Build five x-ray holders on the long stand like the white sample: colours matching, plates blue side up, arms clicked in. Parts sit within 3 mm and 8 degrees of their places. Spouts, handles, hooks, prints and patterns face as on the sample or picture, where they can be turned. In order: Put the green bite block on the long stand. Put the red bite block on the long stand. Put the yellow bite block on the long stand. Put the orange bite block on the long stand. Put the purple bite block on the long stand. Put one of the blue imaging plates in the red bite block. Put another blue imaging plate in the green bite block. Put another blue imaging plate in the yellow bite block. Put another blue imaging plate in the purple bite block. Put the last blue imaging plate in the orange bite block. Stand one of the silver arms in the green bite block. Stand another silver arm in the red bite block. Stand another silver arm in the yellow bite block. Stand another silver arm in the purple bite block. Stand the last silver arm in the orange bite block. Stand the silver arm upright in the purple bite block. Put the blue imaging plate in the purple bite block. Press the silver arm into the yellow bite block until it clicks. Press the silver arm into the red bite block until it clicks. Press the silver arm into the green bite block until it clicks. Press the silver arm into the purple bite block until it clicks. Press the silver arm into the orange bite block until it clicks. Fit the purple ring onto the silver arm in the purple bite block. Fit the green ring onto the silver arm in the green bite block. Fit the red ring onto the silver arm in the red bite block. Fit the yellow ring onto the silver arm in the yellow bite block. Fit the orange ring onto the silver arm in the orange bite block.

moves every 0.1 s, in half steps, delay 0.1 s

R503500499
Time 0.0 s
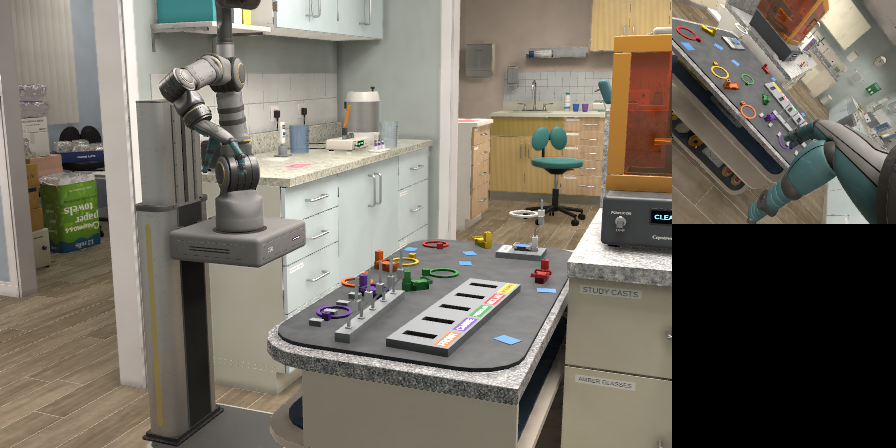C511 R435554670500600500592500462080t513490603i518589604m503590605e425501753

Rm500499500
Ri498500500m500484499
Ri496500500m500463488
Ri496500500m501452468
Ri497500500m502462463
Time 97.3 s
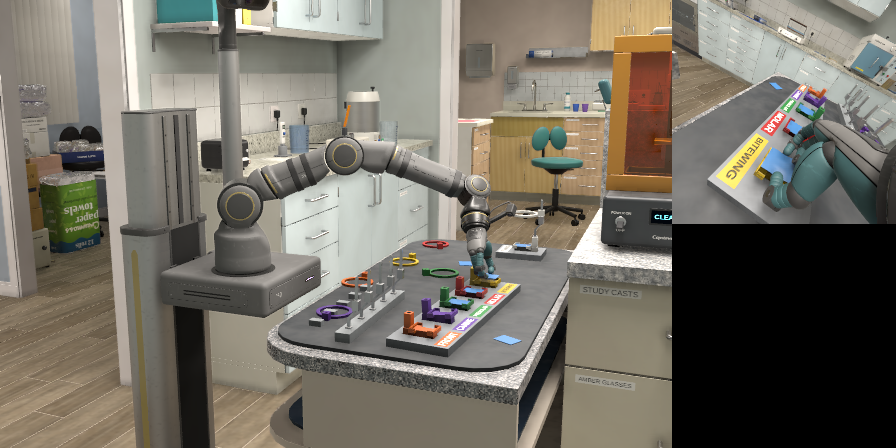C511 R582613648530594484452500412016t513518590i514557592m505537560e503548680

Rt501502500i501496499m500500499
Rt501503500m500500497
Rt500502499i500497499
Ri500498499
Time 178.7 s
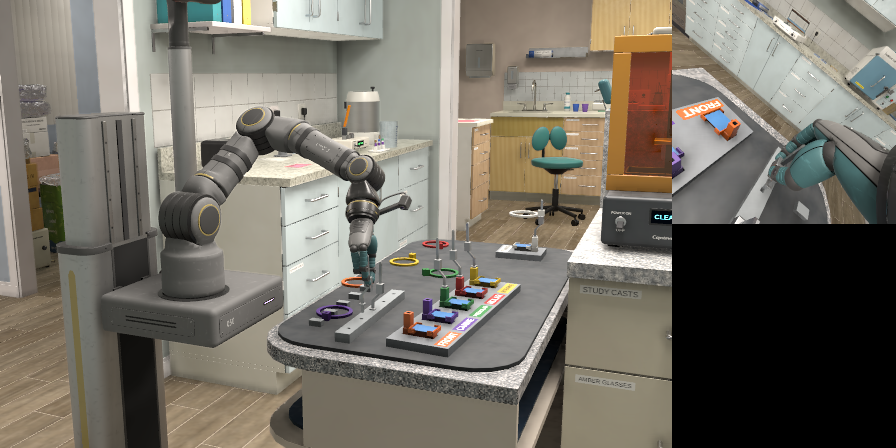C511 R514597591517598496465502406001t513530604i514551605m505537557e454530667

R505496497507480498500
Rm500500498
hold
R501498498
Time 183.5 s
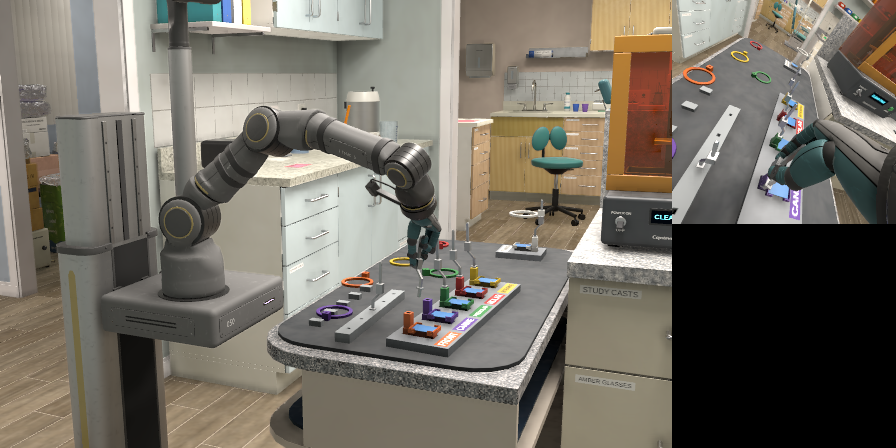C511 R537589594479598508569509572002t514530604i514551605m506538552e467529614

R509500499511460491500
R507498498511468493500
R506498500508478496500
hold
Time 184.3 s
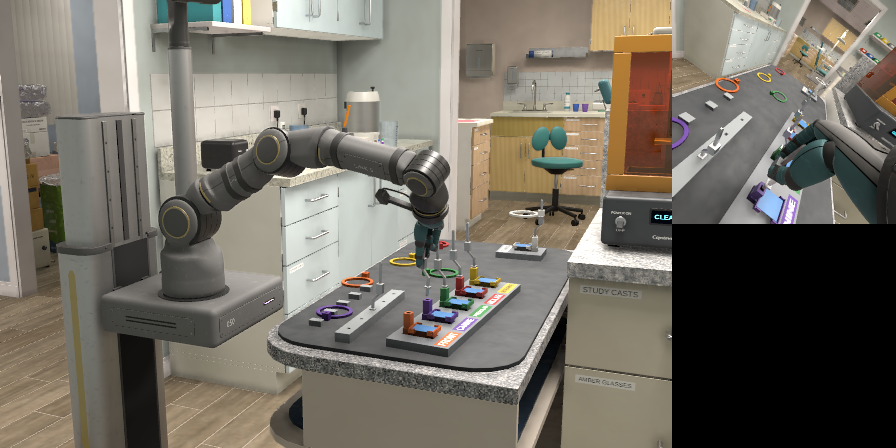C511 R539589594482598510548499588002t514530604i514551605m506538552e473539608

hold
R498500499499498497500
R496502501497496495500
R496506501497496495500
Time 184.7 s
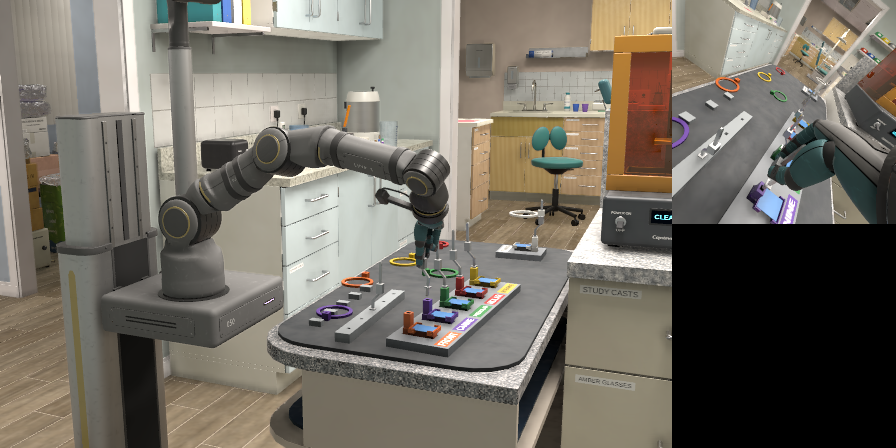C511 R539589594483598509547500588002t514530604i514551605m506538552e472538608

R497512501497496495500
R498516499
R498516499
R498512499
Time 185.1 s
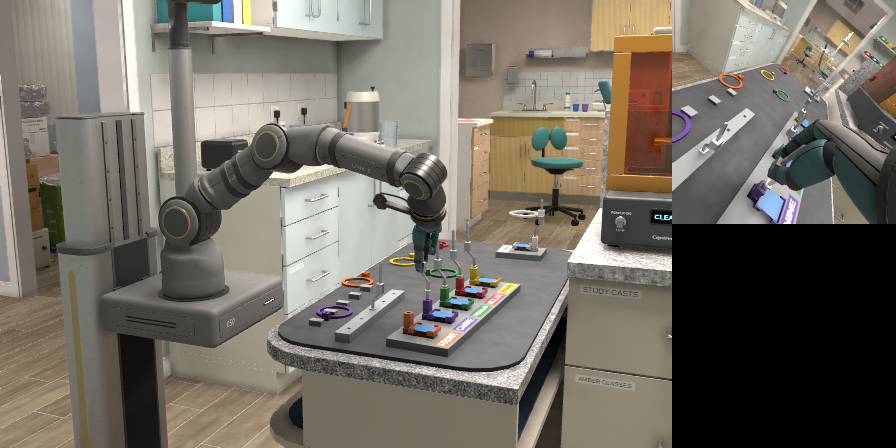C511 R539592595485599508545500589002t514530604i514551605m506538552e472537609

hold
hold
R501498498
hold
hold
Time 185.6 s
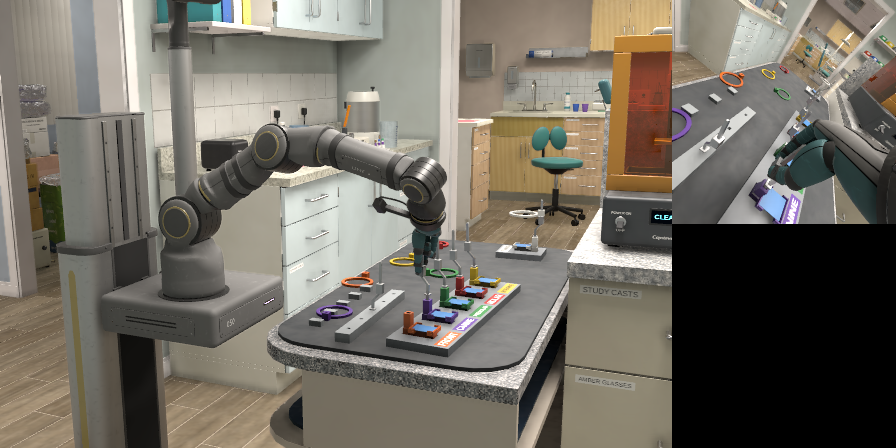C511 R539593594485599508545500589002t514530604i514551605m506538552e472537609

R498506499
R498512499
R500512500
hold
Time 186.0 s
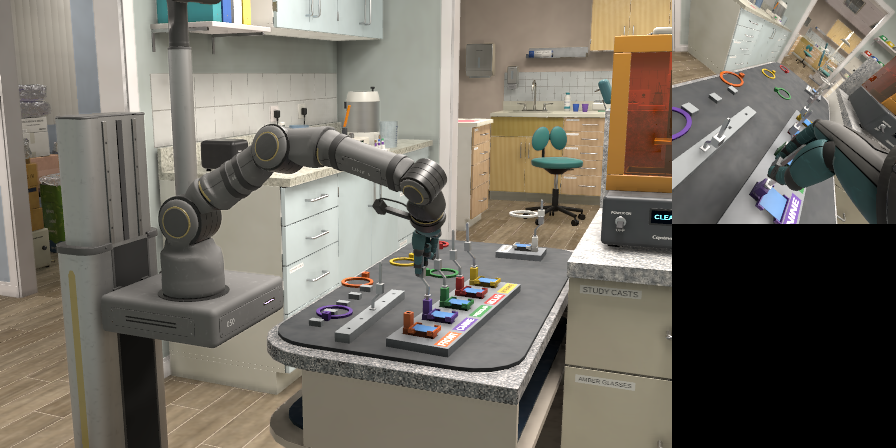C511 R539594594485599508545500589002t514530604i514551605m506538552e472538609

hold
hold
Rt501507498i500492498
Rt500502499i500497499
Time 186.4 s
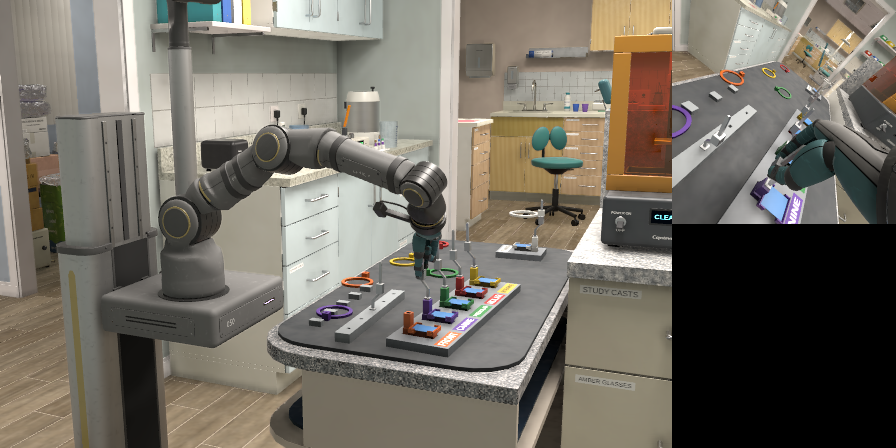C511 R539595595485599508545500589002t514530604i514551605m506538552e472538609

Rt500499500i500501500
Rt500499500i501501500
Rt500499500i500502500
Rt500498500i500502500
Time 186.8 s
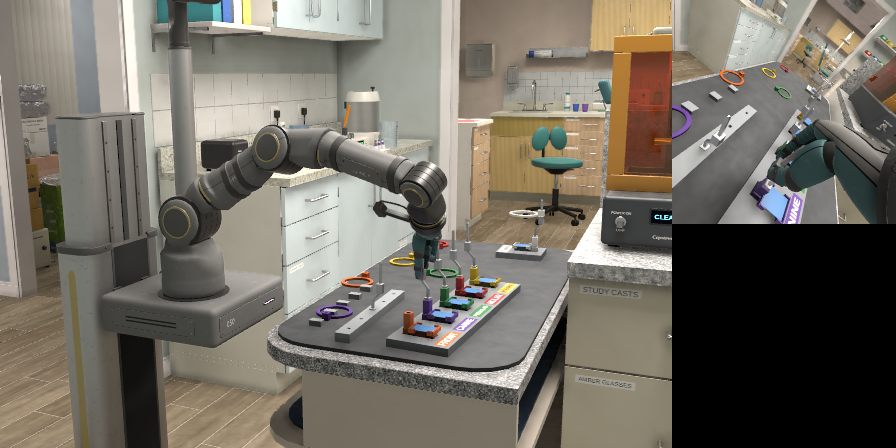C511 R539595595485599508545500589005t513528604i514553605m506538552e472538609

Rt500493500i500506500m500500502
Rt500493500i500506500m500499505
Ri500504500
Ri499502500m500500505
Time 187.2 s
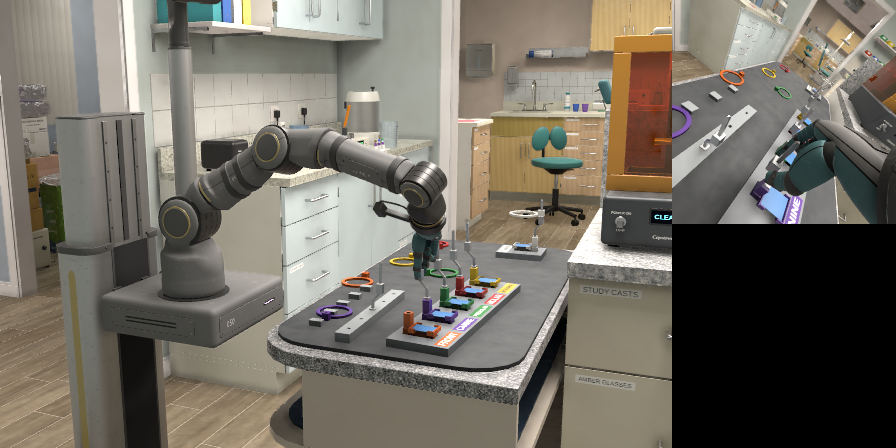C511 R539595595485599508545500589013t513522604i514558605m506537556e472538609

R499496497m500500505
R501476496
R501454496m500500502e501498503
R486450506501498503500m500500502
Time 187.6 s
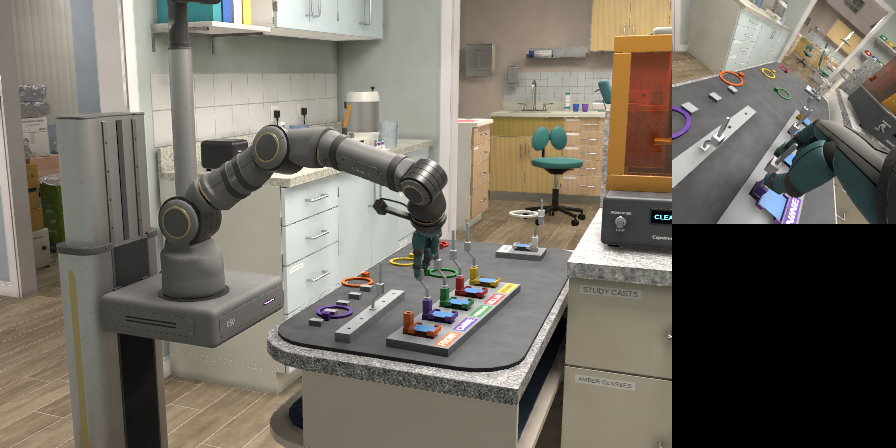C511 R539591594485599508545500589014t513521604i513559605m506537561e472537608

R464464520503496505500
R437504535504494508500
R420538542503492509500
R425554539501492509500t500499500
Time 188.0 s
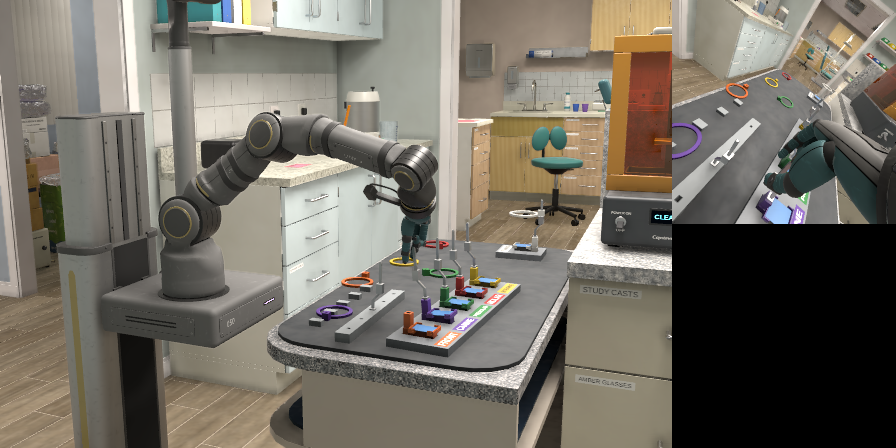C511 R530590599481598509543500591014t513521604i513559605m506537562e467529613

R442546530502494507500
R467528517501496504500
hold
hold
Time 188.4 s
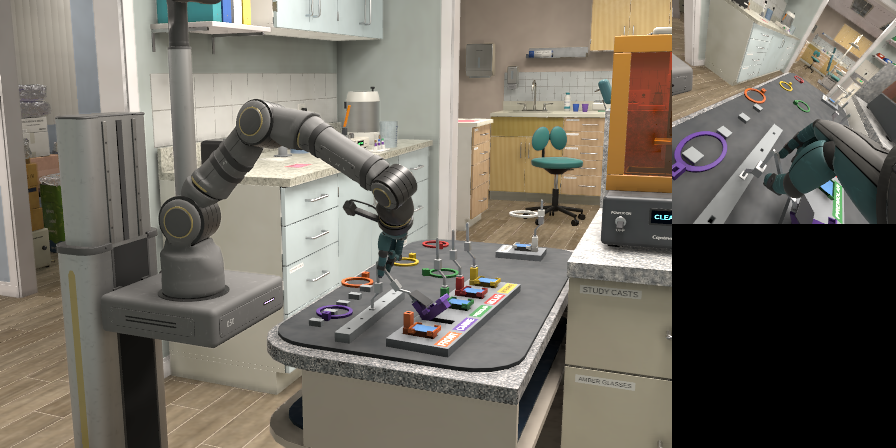C511 R522596603478597509540501592015t513520604i513559605m506537562e464526616

hold
hold
R496518501
R493536502502502501500
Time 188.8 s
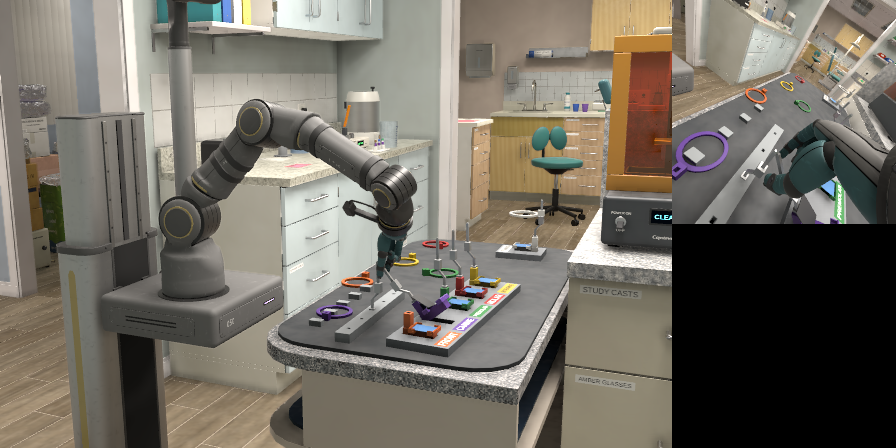C511 R522596603478597509540501592015t513520604i513559605m506537562e464526616

R491544503
R491536501
R494522500
hold
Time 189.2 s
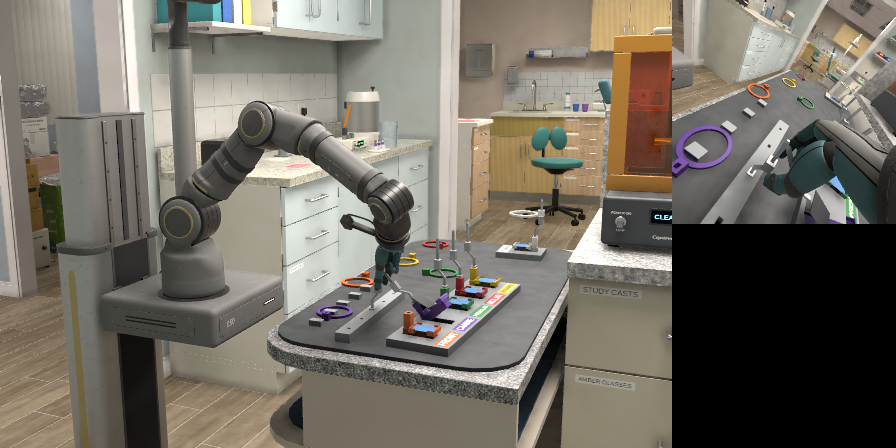C511 R521603604478597510541500591015t513520604i513559605m506537559e465527615

Rm499500504
Rm499499505
hold
Rm500499506
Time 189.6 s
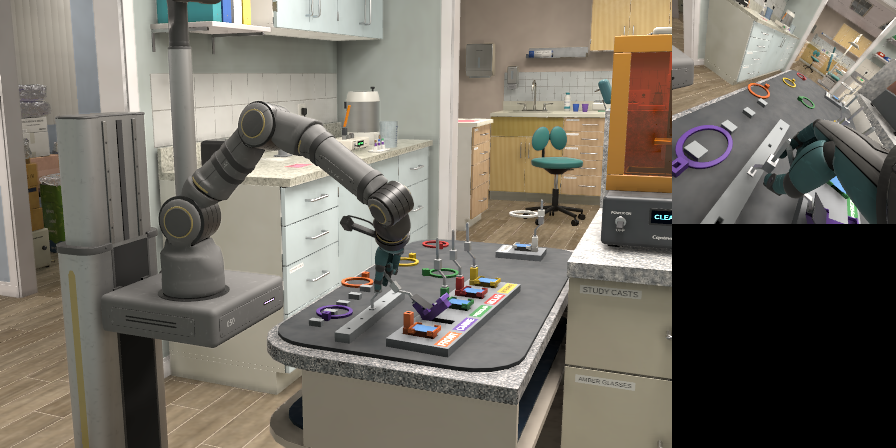C511 R521603604478597510541500591015t513520604i513559605m505536559e465527615

Rm500500506
R496504499
R499494497m500501506
R503482497m500501507
R506472495m500501506
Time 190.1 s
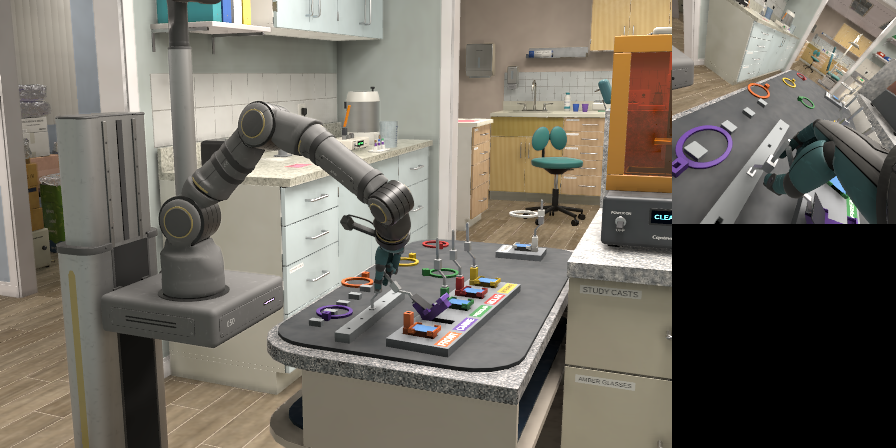C511 R521602604478597510541500591015t513520604i513559605m505536562e465527615

R508466496
R508466494m500500498
R508472496m500500497
R505482497
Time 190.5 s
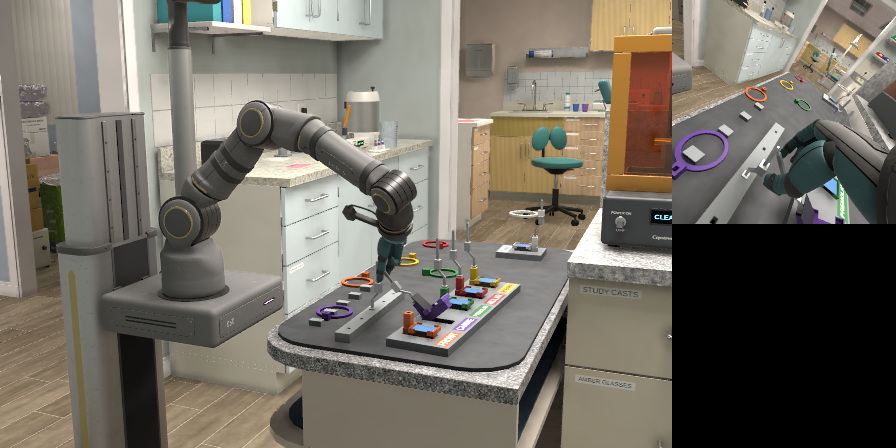C511 R522597603478597510541500591015t513520604i513559605m505537565e464526615

Rm500500498
hold
hold
R496504501
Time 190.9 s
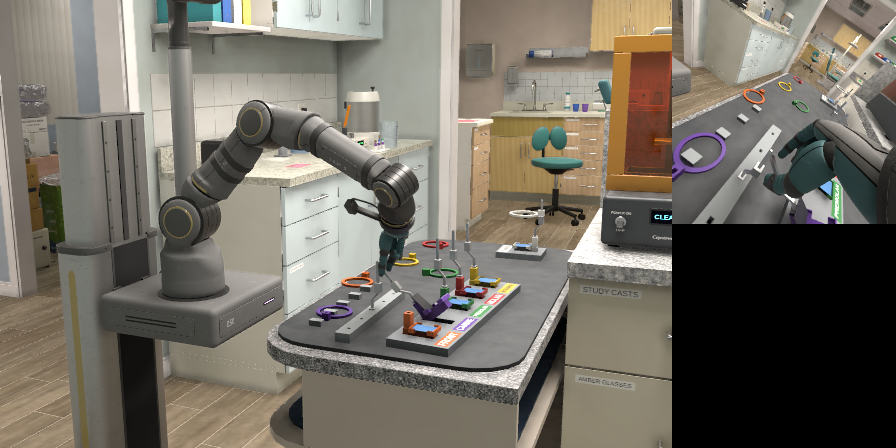C511 R523595603478597510541500591015t513520604i513559605m505537563e464526615

R493508502
R493508502501498498500
hold
hold
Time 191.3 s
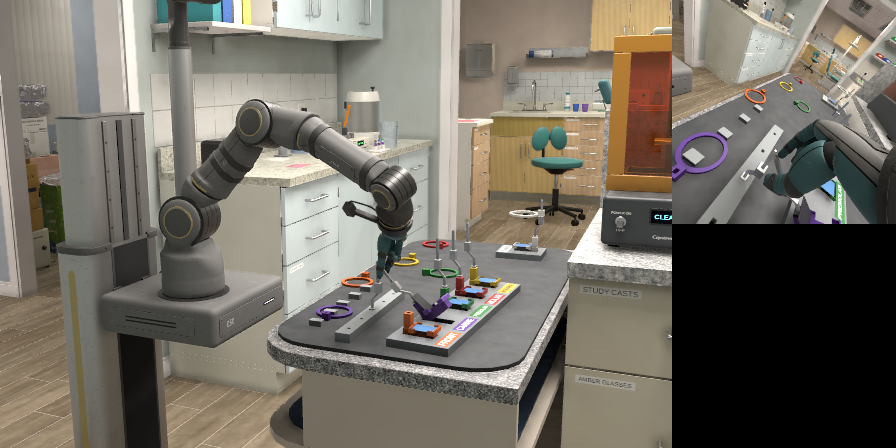C511 R522597603478597510540500592015t513520604i513559605m505537562e464526615

hold
R496518499499502502500e506504506
R491536501
R491542503
R492534504
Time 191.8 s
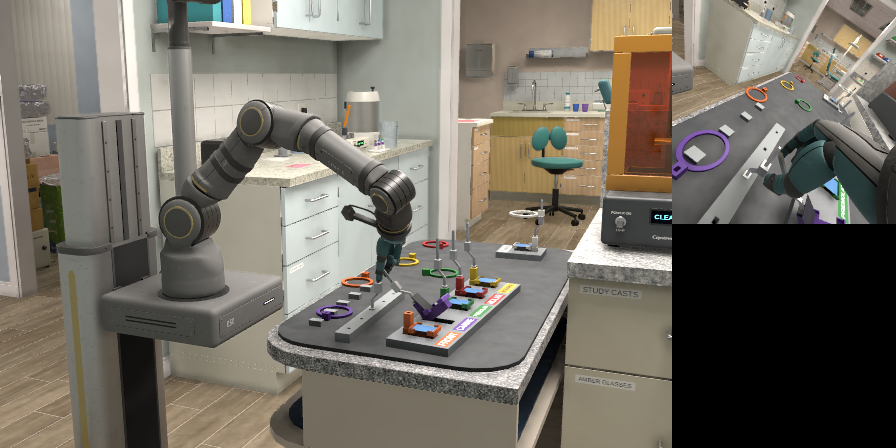C511 R521601604478597510541500591015t513520604i513559605m505537562e465526616

R496520501
hold
hold
hold
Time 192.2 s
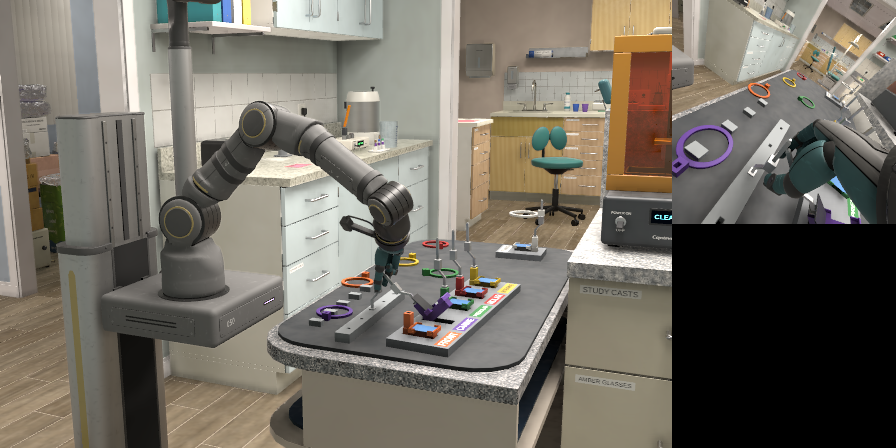C511 R521603604478597510541500591015t513520604i513559605m505537560e465527616

R501488498
R506472495m500501504
R508458494m500500504
R510454495m500500501
R508468496
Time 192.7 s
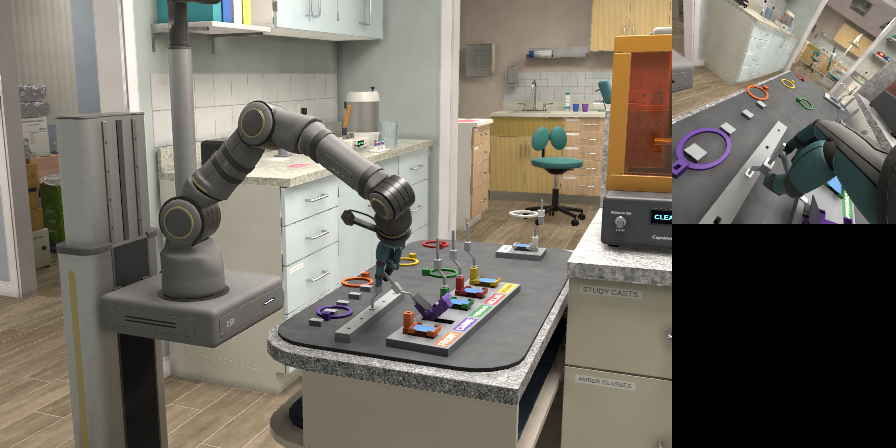C511 R522598603478597510541500591015t513520604i513559605m505537563e464526616

Rm500500499
hold
hold
R500496500497508501500
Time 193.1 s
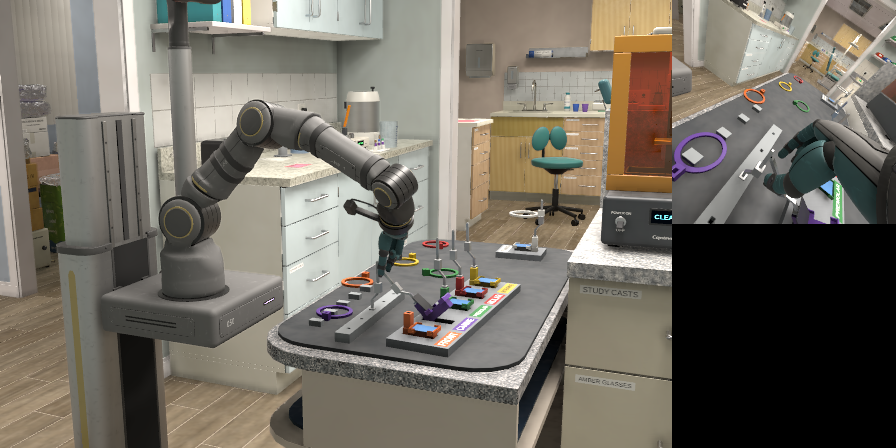C511 R522596603478597510541500591015t513520604i513559605m505537563e464526616

R500494500495516503500
R498490499491528503500
R498490499488536505500
R498488499487542507500
